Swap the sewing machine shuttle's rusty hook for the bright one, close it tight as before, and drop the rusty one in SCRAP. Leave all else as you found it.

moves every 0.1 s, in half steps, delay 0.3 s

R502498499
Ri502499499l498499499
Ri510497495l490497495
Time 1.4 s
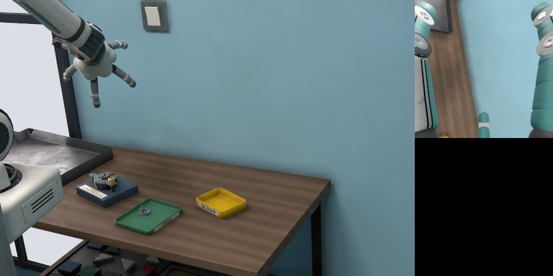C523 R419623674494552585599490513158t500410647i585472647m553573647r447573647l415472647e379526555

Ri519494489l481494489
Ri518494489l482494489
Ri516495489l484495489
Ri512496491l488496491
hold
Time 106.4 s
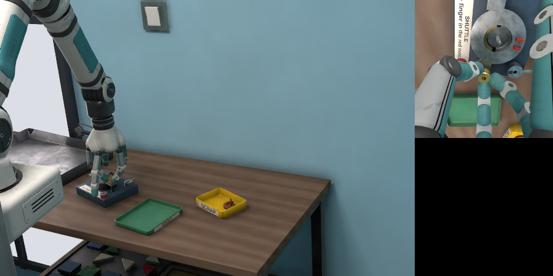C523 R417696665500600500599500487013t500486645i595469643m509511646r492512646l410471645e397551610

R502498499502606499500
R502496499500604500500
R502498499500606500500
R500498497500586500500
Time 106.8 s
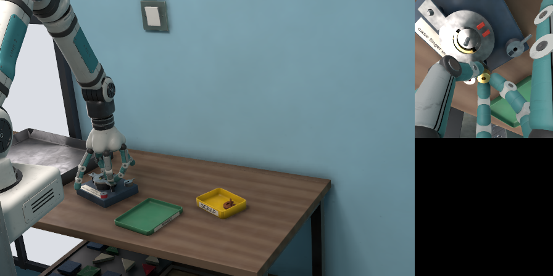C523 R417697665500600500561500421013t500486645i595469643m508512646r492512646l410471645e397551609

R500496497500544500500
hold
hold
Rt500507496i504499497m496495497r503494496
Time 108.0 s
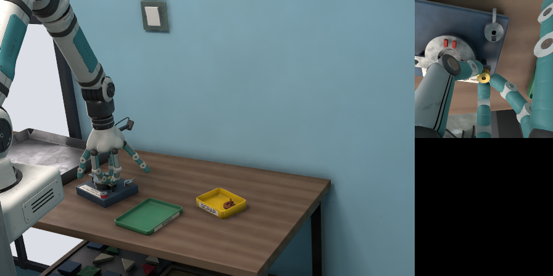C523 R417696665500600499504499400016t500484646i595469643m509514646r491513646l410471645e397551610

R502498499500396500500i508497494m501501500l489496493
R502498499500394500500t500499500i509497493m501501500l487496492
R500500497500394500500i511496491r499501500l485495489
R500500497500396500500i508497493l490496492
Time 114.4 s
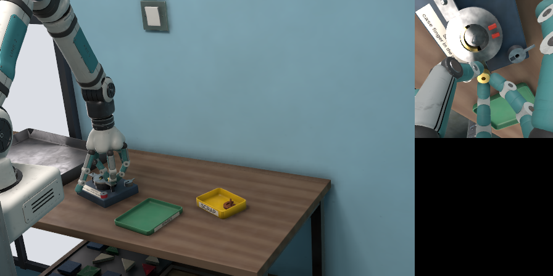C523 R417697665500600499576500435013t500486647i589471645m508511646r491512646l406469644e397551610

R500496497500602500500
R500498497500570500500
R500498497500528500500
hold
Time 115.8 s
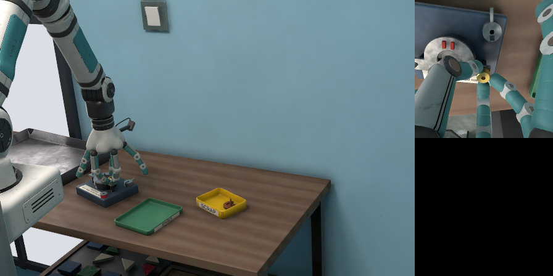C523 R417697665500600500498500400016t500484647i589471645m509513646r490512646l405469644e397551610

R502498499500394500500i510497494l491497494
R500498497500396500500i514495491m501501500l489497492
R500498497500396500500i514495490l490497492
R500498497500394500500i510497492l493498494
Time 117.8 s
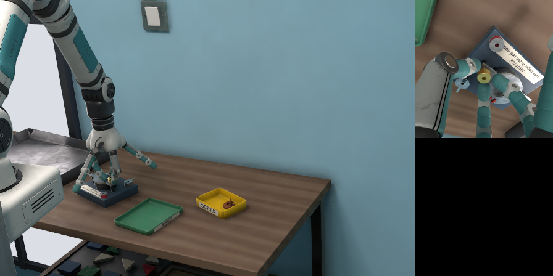C523 R417697665500600500441500581023t500480647i613463629m511516646r489515646l387464629e397551610

R500498497500394500500
R500498497501396502500
R502498499501396502500
R502498499500396500500
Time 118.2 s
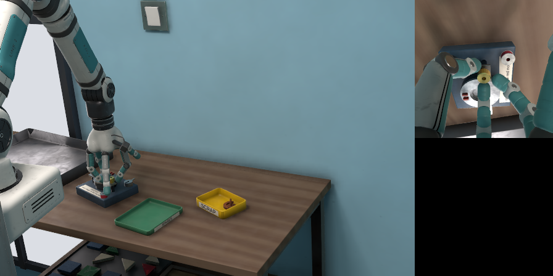C523 R417697665500600500401500516023t500480647i613463629m511516646r489515646l387464629e397551610

R500498497500394500500
R500498497500414500500
R502498496500456500500
hold
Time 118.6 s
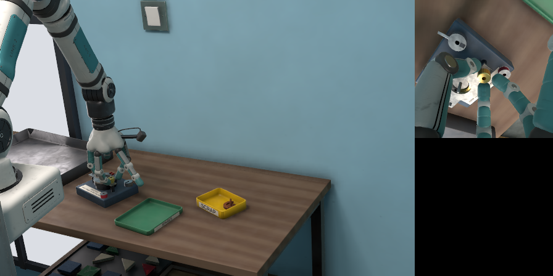C523 R417697665500600500419500442023t500480647i613463629m511516646r489515646l387464629e397551610

R502498499
hold
Rt500503500m499498500r501498500
Rt500505500m498497500r502497500
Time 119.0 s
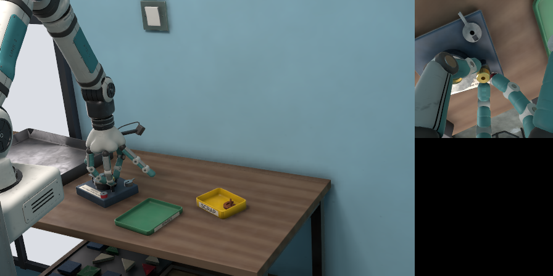C523 R417697665500600499448499415023t500480647i613463629m511516646r489515646l387464629e397551610

R500498497502504499500t500505500m497497500
R500498497502508499500t500505500m497496500r503497500
R500498497501520502500t500501500m500499500r501500500
R500498497501538502500t500504497i499501501m498497498r502497498l502500501
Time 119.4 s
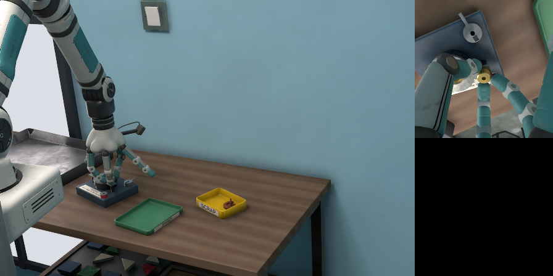C523 R417697665500600499447499415019t500483647i613463629m511514646r490514646l387464629e397551610

R500500497500560500500t500508495i496502504m496495496r503494496l505501505
R500500497500582500500t500511493i493503506m494493495r504492495l506502505
R502498499500598500500i492502506m495494496l506502505
R502498499500604500500i493502505l506502505
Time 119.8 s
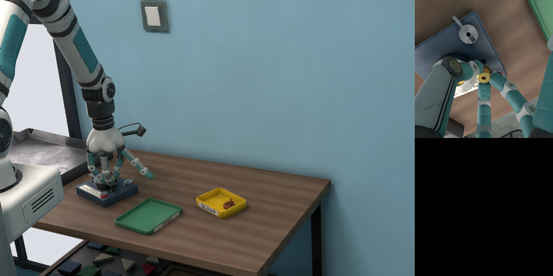C523 R417696665500600500434500425015t500485647i613463629m510512647r491513646l388464630e397551609

R500498497500606500500t500510495i494502505l506502505
R500496497500606500500i494502504m495494496l506502504
R502498499500604500500i494502504l506502504
R502498499500604500500i496501502l506502504
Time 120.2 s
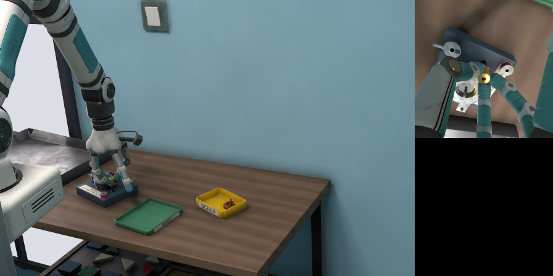C523 R417697665500600500401500483013t500486646i604466637m509512646r492512646l394466635e397551610

R500498497500606500500i496501502l507502504
R500498497500606500500i496501502r503492496
R502498499500604500500i495502503
R502498499500604500500i495502502l504501502
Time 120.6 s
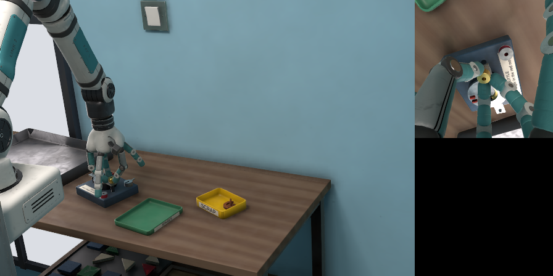C523 R417697665500600500418500557013t500486646i597468641m509512646r492512646l401468640e397551610

R502498499500606500500
R502498499502606499500
R502498499502604499500i499500501l503501501
R500498497501604502500
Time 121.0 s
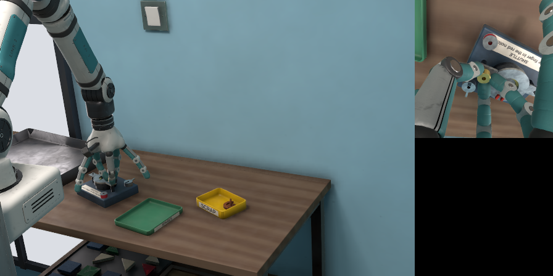C523 R417697665500600500483500598013t500486646i592470644m508512646r492512646l407470643e397551610

R503498497501606502500
R503498497500606500500
R500498497500604500500
R500498497500604500500
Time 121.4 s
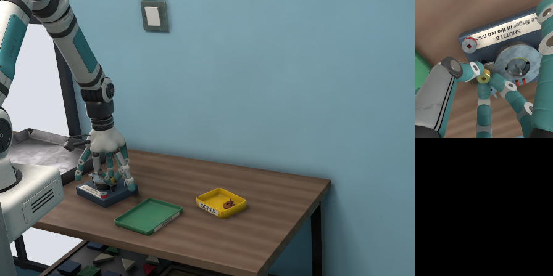C523 R417697665500600500557500582013t500486646i590471645m508512646r491512646l411471645e397551610

R502498496500606500500
R500498497500606500500
R500498497500604500500
R502498496500604500500
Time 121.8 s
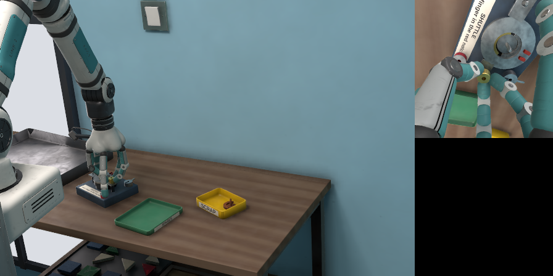C523 R417697665500600500598500518013t500486646i590471645m508512646r491512646l412471645e397551610

R502498496500606500500
R500498497500606500500
R500498497500604500500
R500498497500604500500
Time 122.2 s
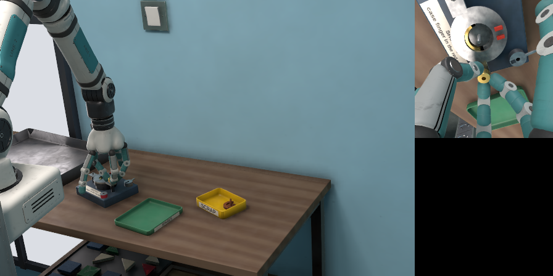C523 R417697665500600500582500443013t500486646i590471645m508512646r491512646l412471645e397551610

R500498497500602500500
R500498497500570500500
R500498497500528500500
hold
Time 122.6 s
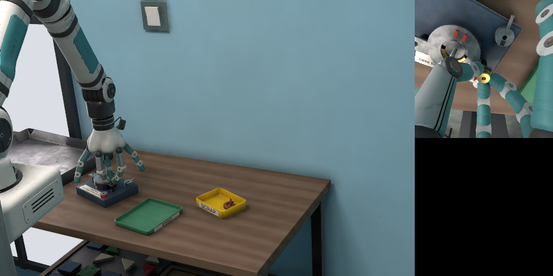C523 R417697665499600500518500402013t500486646i590471645m508512646r491512646l412471645e397551610

hold
Rt500506497m497496498r502495498
R500498497500498500500t500501500m500499500r500499500
R500498497500494500500t500499500m500501500r500501500
R500498497500486500500m500501500r500501500
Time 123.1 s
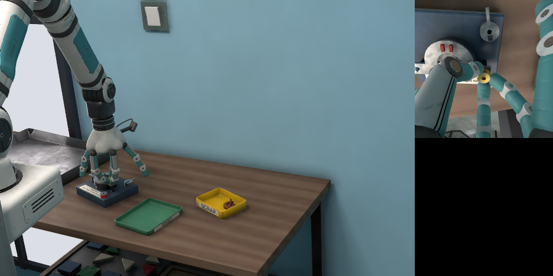C523 R417697665499600500487500401013t500486646i590471645m508512646r491512646l412471645e397551610

R502498499502470499500t500499499m500501499r499501499
R502498499502450499500m501501499
R500498497500426500500t500498500m502502500r498502500
R500498497500406500500t500498500
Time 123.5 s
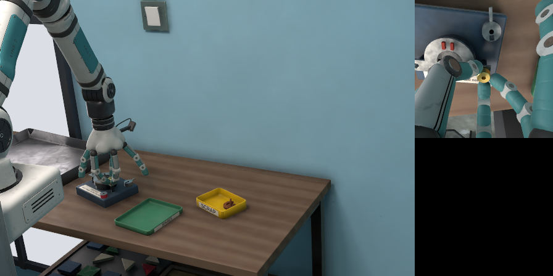C523 R417697665500600500495500400016t500484647i590471645m509513646r491513646l412471645e397551610

R502498499500398500500m501501500r499501500
R502498499500396500500t500499500i511497494l489497494
R502498499500396500500t500499500i516495490m501500500r500501500l484495491
R500498497500396500500i516495489m501501501
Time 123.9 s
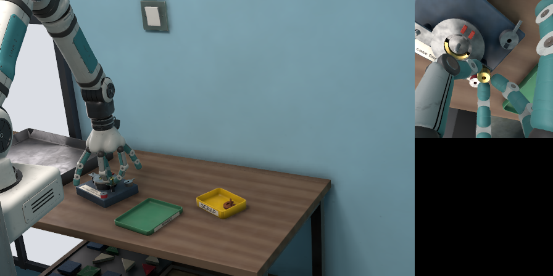C523 R417697665500600500551500414020t500482646i590471645m510515646r489515646l412471645e397551610

R500498497500394500500i513496490l488496491
R500498497500394500500i509497492r499500501l490497492
R502498499500396500500i506498495
R502498499500396500500l495498496
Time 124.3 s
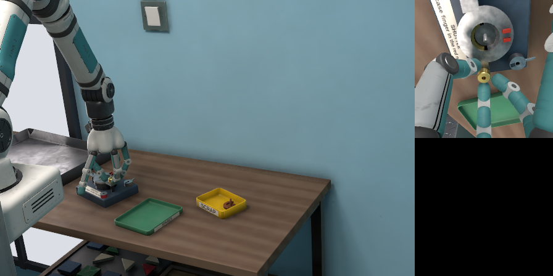C523 R417697665500600500597499475022t500481646i604466636m511515646r489515646l397467637e397551610

R502500499500396500500i502499498
R500500497498396501500
R500498497498396501500
R502498499500396500500
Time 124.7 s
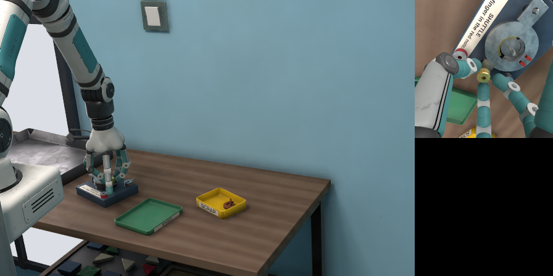C523 R417697665501600500586499551023t500481646i612464630m512516647r488515647l388464630e397551610

R502498496500396500500
R500498497500394500500
R502498499501394502500
R502498499500396500500
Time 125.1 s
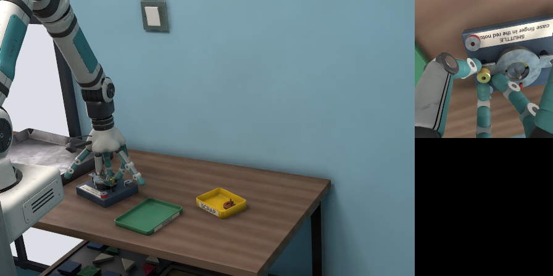C523 R417697665500600500526500597023t500481646i613463629m512516647r488515647l388463630e397551610

R500498497500396500500
R500498497500396500500
R500498497500396500500
R500498497500396500500
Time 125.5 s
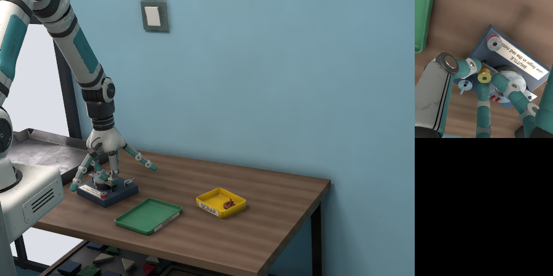C523 R417697665500600500450500587023t500481646i613463629m512516647r488515647l388463630e397551610

R500498497500396500500
R502498499500396500500
R502498499500394500500
R500498497501394502500
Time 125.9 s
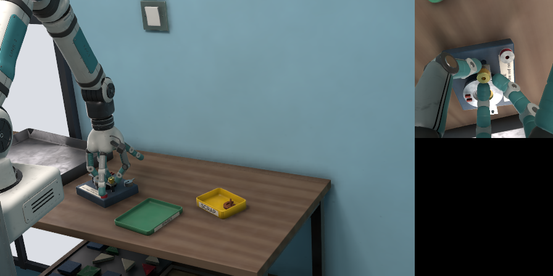C523 R417697665500600500404500527023t500481646i613463629m512516647r488515647l388463630e397551610

R500498497501396502500
R500498497500396500500
R502498499500416500500
R502498499500456500500
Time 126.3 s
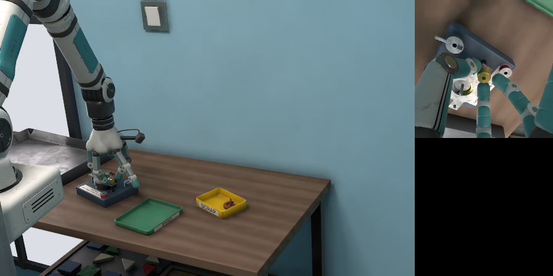C523 R417697665500600500413500451023t500481646i613463629m512516647r488515647l388463630e397551610

hold
hold
Rt500501500m499499500r501499500
R500498497500502500500t500505500m497496500r503496500
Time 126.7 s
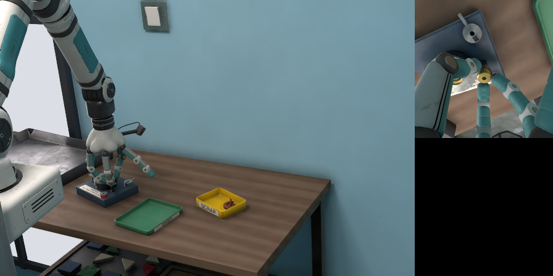C523 R417697665500600500447500416023t500481646i613463629m512516647r488515647l388463630e397551610

R500498497500506500500
R500498497500514500500t500505500m497496500r504496500
R500498497500530500500t500502499m499499499r502498499
R500500497500550500500t500505497i498501503m497496497r503496497l502501501
R500500497502576499500t500509494i495502504m495493495r505492494l505502504
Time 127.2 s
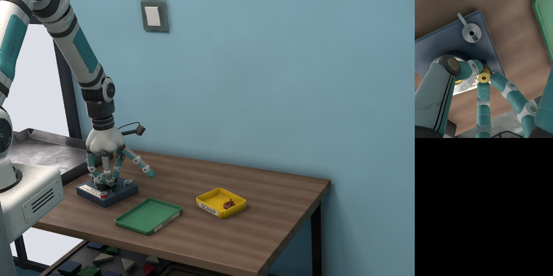C523 R417697665500600499445499417016t500484647i613463629m510513647r490513647l388463630e397551610

R503498497502594499500t500510494i494502505l506502505
R503498497501602502500t500510494i494502505m494493495r504492495l506502505
R502498499501604502500i494502505m495493496l506502505
R500498497500606500500i494502505l506502505
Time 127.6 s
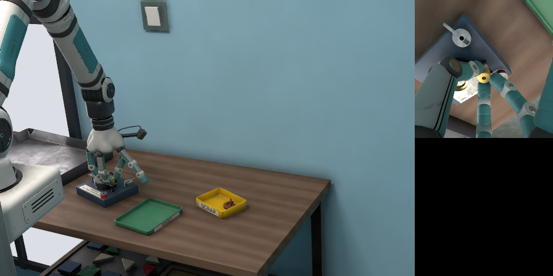C523 R417697665500600500418500442013t500485646i611464631m509512646r492512646l390464632e397551610

R500498497500606500500i494502504l506502504
R500498497500604500500i494502504l506502504
R502498499500604500500i494502504l506502504
R502498499500606500500i493502504l507502504
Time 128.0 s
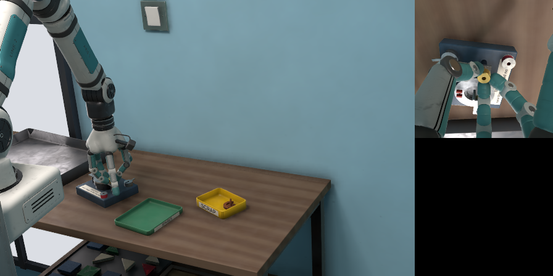C523 R417697665500600500401500516013t500486646i603466637m509512646r492512646l397466637e397551610

R500498497500606500500i493502504
R500498497500604500500
R500498497500604500500i495502503l503501501
R500498497500606500500
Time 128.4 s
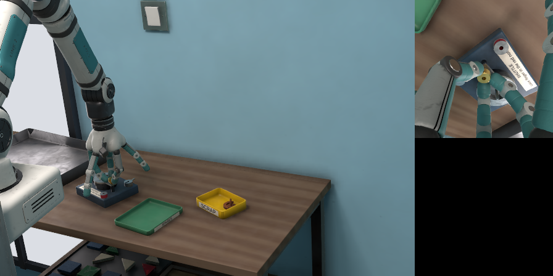C523 R417697665500600500441500581013t500486646i596469641m509512646r492512646l404469642e397551610

R500498497500606500500l503501501
R500498497500604500500
R500498497500604500500
R500498497500606500500
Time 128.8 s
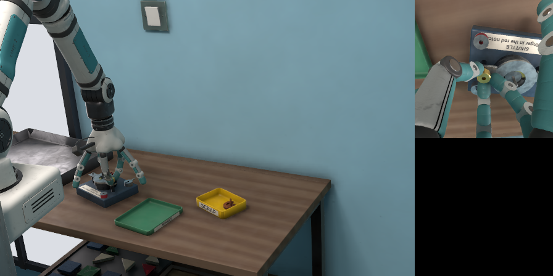C523 R417697665500600500515500599013t500486646i590471645m509512646r492512646l409470644e397551610

R500498497501606502500
R500498497501604502500
R502498499500604500500m495492495r504491495
R502498499499606498500
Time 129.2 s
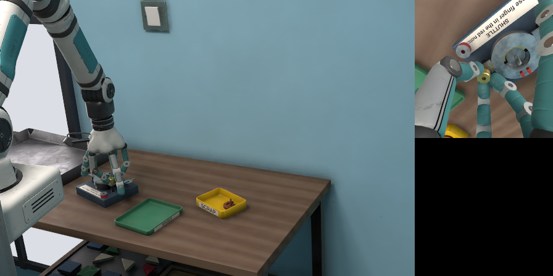C523 R417697665500600499581500559013t500486646i589471645m509512646r492512646l411471645e397551610

R500498497500606500500
R500498497502604499500
R500496497500604500500
R502496499500606500500
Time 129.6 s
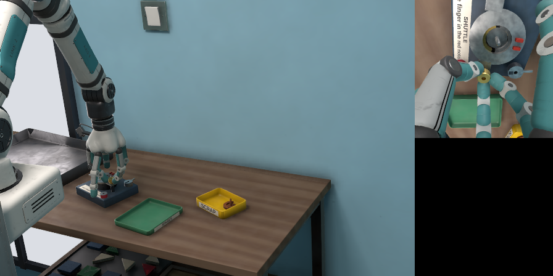C523 R417697665500600499599500485013t500486646i590471645m508511646r491511646l411471645e397551610

R502498499500606500500
R500498497502604499500
R502498499502604499500
R502498499500586500500
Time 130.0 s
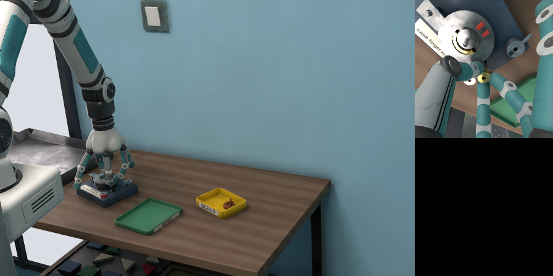C523 R417697665500600499559500420013t500486646i590471645m509511646r491511646l411471645e397551610

R502498499500546500500
hold
hold
Rt500508496m496494497r503493497
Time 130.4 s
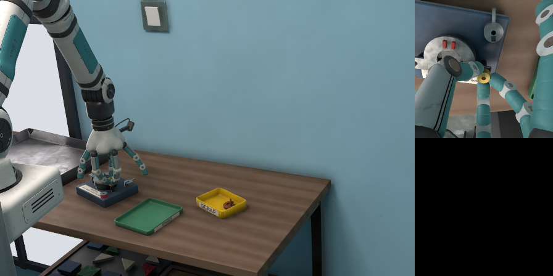C523 R417697665500600500491500400013t500486646i590471645m509511646r491511646l411471645e397551610

R502496499500496500500t500503499m499498499r501497499
R502496499500492500500t500499500m501500500r500500499
R500498497501488502500r500500499
R500498497501470502500t500499499m501500499r500500499
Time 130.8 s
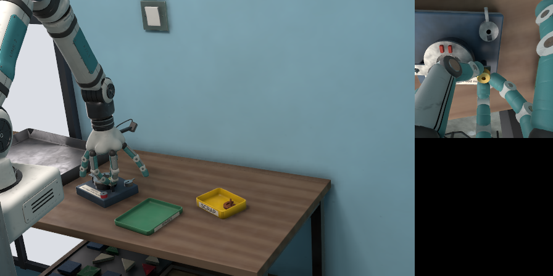C523 R417697665500600500485500401013t500486646i590471645m509511646r491511646l411471645e397551610

R502498499500450500500m501501500r499501500
R502498499500424500500t500498500m501502500r499502500
R500498497500404500500t500498500r499502500
R500498497500396500500t500499500
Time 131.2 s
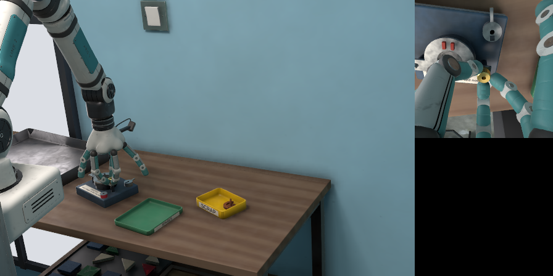C523 R417697665500600500497500400016t500484646i590471645m510513646r490512646l411471645e397551610

R500500497500394500500i507498496l493498497
R500500497500392500500t500499500i513496492m501501500r500501500l485495492
R500498497500392500500t500499501i514495491l484495490
R500498497500392500500i514495490l486495489
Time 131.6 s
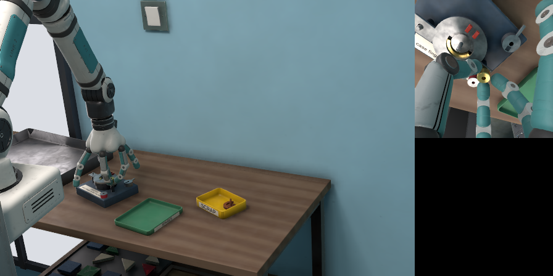C523 R417697665500600500559500419020t500482646i590471645m510514646r489514646l411471645e397551610

R503498497501392502500i511496492l492497493
R503498497501394502500i509497493l491497492
R502498499500394500500
R500498497500392500500
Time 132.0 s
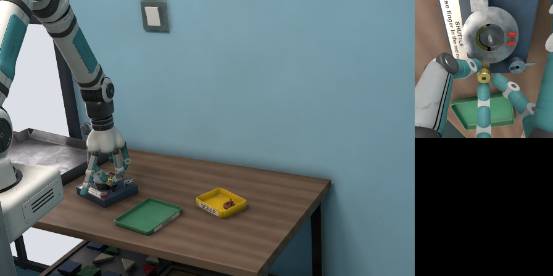C523 R417697665501600500599499487022t500481646i603466637m511515646r489515646l396466637e397551610

R500498497500392500500i501500499
R500498497500394500500t500499500
R500498497500394500500
R502498499500392500500i502499498
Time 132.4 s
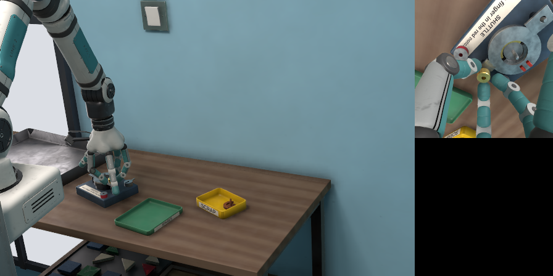C523 R417697665500600500579500562022t500481647i612464630m511515646r489515646l389464631e397551610

R502498499500392500500
R500498497500394500500i502499498
R500498497500394500500
R502498499500392500500
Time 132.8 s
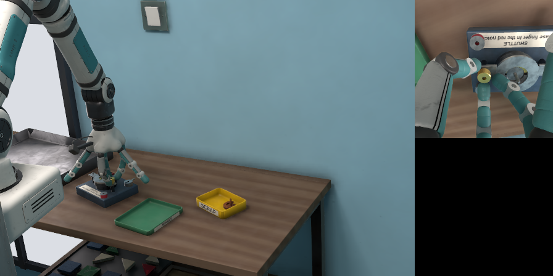C523 R417697665500600500510500599022t500480647i611464631m511515646r489515646l388463630e397551610

R502500499500392500500
R500500497500394500500
R500498497500394500500
R500496497500392500500
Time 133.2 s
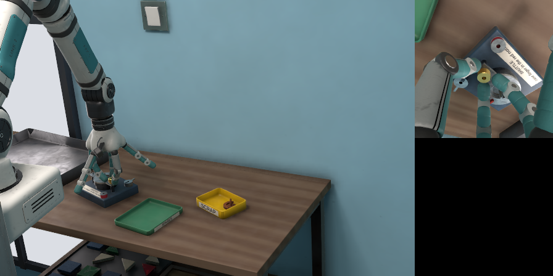C523 R417697665500600500436500577022t500480647i613463629m511515646r489515646l388463630e397551610

R500498497500392500500
R500498497501394502500
R502498499501394502500
R502498499500420500500
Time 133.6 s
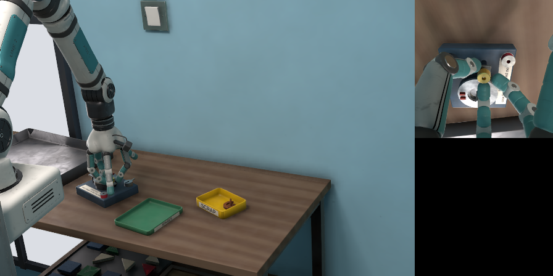C523 R417697665500600500400500507022t500480647i613463629m511515646r489515646l388463630e397551610

R500498497500464500500
R500498497
hold
R502498499502500499500t500501500l499500499
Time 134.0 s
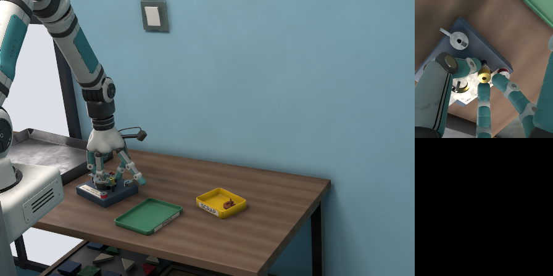C523 R417697665500600500420500440022t500480647i613463629m511515646r489515646l388463630e397551610

Rt500504500m498497500r502498500
R500498497500502500500t500505500m497496500r502497500
R500500497500506500500t500505500r502497500
R500500497500510500500t500504500m497496500r503496500
